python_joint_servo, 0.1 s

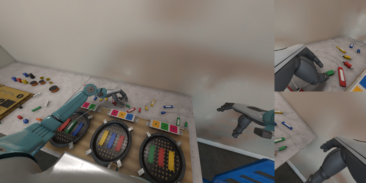R joints 60 83 -57 133 57 -60 46, 440 -315 134, 0 0 -100, 99 17 0, 96, tips 15 -12 123, 21 106 124, 4 106 125. L joints 20 40 -15 95 85 -57 4, 485 202 20, -19 -69 -70, -96 27 0, 11, tips 15 -28 125, 15 -65 125, 6 -43 74. Torso joints 262. Base. Head 16 48. Camera 162 22 523, 64 18 -74, 27 -96 0
right.servo_j([1.045, 1.452, -1.001, 2.318, 0.991, -1.052, 0.800])
right.gripper.move(0.096)
right.move_thumb(0.015, -0.012, 0.123)
right.move_index(0.021, 0.106, 0.124)
right.move_middle(0.004, 0.106, 0.125)
left.servo_j([0.354, 0.698, -0.263, 1.663, 1.485, -0.994, 0.062])
left.gripper.move(0.011)
left.move_thumb(0.015, -0.028, 0.125)
left.move_index(0.015, -0.065, 0.125)
left.move_middle(0.006, -0.043, 0.074)
torso.move(0.262)
base.move(0.000, 0.000, 0.000)
head.move(0.278, 0.836)

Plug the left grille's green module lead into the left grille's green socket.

left.servo_j([0.290, 0.692, -0.261, 1.743, 1.386, -0.911, 0.180])
left.gripper.move(0.012)
left.move_thumb(0.015, -0.028, 0.124)
left.move_index(0.016, -0.066, 0.125)
head.move(0.275, 0.837)
